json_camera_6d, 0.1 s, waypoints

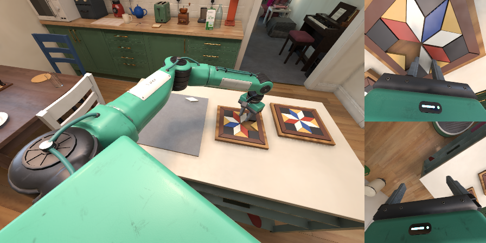R 610 206 183, 0 65 76, -79 -46 40, 110. L 339 -27 741, 0 65 76, -53 -64 55, 33. Base. Head 38 49. Camera 584, 0 -65 -76
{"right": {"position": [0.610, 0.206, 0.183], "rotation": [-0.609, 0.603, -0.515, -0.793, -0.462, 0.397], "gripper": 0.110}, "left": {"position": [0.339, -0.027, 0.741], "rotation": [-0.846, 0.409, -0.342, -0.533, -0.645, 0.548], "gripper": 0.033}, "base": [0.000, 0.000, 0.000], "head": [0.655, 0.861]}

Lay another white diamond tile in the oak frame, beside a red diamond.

{"right": {"position": [0.609, 0.206, 0.183], "rotation": [-0.609, 0.603, -0.515, -0.793, -0.462, 0.398], "gripper": 0.110}, "left": {"position": [0.339, -0.028, 0.741], "rotation": [-0.848, 0.405, -0.342, -0.530, -0.647, 0.548], "gripper": 0.001}, "base": [0.000, -0.001, -0.001], "head": [0.640, 0.859]}
